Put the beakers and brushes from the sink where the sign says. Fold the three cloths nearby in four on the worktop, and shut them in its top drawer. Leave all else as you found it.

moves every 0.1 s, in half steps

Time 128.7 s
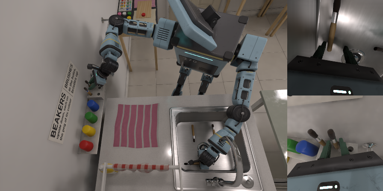C563 R399711377422558475470500595027e447676467 L571807271500600500502500600055e619730328

L500500500500500500497
hold
L500500500500500500497
hold
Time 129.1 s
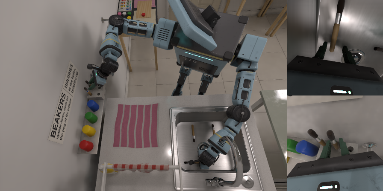C563 R399711377422558475470500595027e447676467 L571807271500600500502500600049e619730328

L500500500500500500497
hold
L500500500500500500497
hold
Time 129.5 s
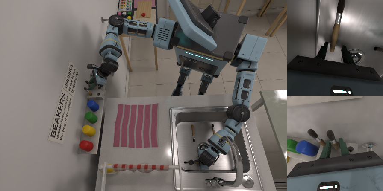C563 R399711377422558475470500595027e447676467 L571807271500600500502500600043e619730328

L500500500500500500497
hold
L500500500500500500497
hold
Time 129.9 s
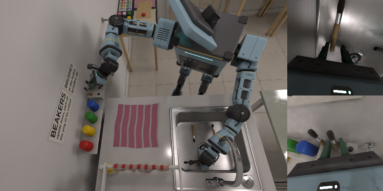C563 R399711377422558475470500595027e447676467 L571807271500600500502500600037e619730328

L500500500500500500497
hold
L500500500500500500497
hold
